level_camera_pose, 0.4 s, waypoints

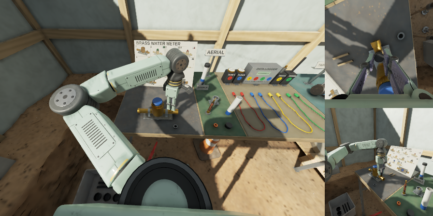R 53 435 391, 0 100 0, -37 0 -93, 23. Camera 521, 0 76 65, 100 0 0
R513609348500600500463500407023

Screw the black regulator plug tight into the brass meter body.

R513609348500600500405500469018
